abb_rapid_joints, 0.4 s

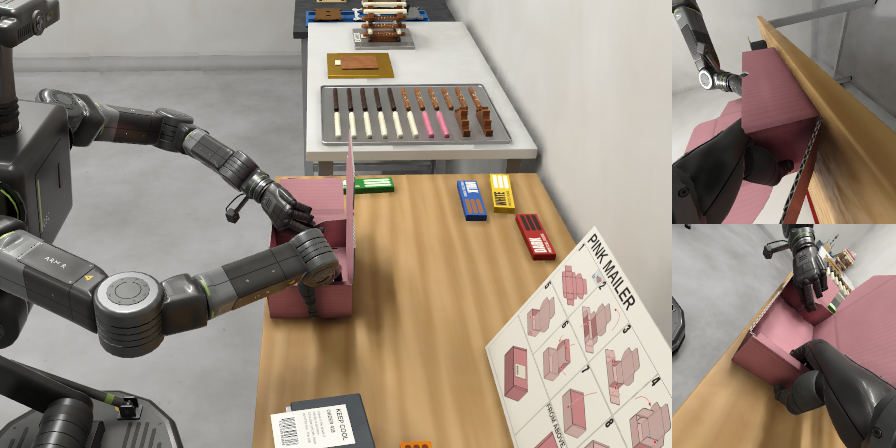R joints 90 32 -85 67 114 -65 -61, 595 -121 24, 6 0 -100, 4 100 0, 13, tips 16 37 122, 21 65 125, 4 66 124, -12 68 121, -27 65 109. L joints 61 47 -65 108 31 -27 -34, 604 110 49, 90 0 -44, -3 100 -6, 0, tips 15 -38 124, 24 -49 125, 7 -51 124, -10 -43 56, -22 -42 51. Torso joints 197. Base. Camera 609 -1194 896, 2 84 -54, 100 -3 0
T_ROB_R: MoveAbsJ [90.2,32.4,-85.0,67.4,113.7,-64.7,-61.5], vmax, fine, tool0;
T_ROB_R: g_MoveTo 13.1;
T_ROB_R: Set_thumb [15.9,37.3,121.9];
T_ROB_R: Set_index [21.2,64.6,125.1];
T_ROB_R: Set_middle [4.1,66.2,124.5];
T_ROB_R: Set_ring [-12.0,67.5,120.9];
T_ROB_R: Set_little [-27.3,65.0,109.3];
T_ROB_L: MoveAbsJ [60.7,47.2,-65.2,108.0,31.1,-26.5,-34.1], vmax, fine, tool0;
T_ROB_L: g_MoveTo 0.0;
T_ROB_L: Set_thumb [14.6,-38.4,124.0];
T_ROB_L: Set_index [23.7,-49.4,125.4];
T_ROB_L: Set_middle [6.6,-50.8,124.3];
T_ROB_L: Set_ring [-10.0,-42.9,55.7];
T_ROB_L: Set_little [-22.0,-42.4,50.8];
Set_torso [197.0];
Set_base [0.0,0.0,0.0];

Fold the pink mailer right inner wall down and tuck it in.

T_ROB_R: MoveAbsJ [90.4,32.3,-85.0,67.2,113.7,-64.8,-61.4], vmax, fine, tool0;
T_ROB_R: g_MoveTo 0.0;
T_ROB_R: Set_thumb [18.4,62.3,111.2];
T_ROB_R: Set_index [19.8,46.3,119.2];
T_ROB_R: Set_middle [4.1,58.6,122.5];
T_ROB_R: Set_ring [-12.2,63.0,120.8];
T_ROB_R: Set_little [-27.3,61.6,108.2];
T_ROB_L: MoveAbsJ [58.3,46.8,-64.2,107.2,27.5,-24.5,-34.1], vmax, fine, tool0;
T_ROB_L: Set_thumb [19.7,-74.4,105.0];
T_ROB_L: Set_index [17.7,-30.2,116.4];
T_ROB_L: Set_middle [4.4,-36.3,114.8];
T_ROB_L: Set_ring [-10.1,-43.2,55.7];
T_ROB_L: Set_little [-21.5,-42.0,51.1];
Set_base [0.1,0.0,0.0];
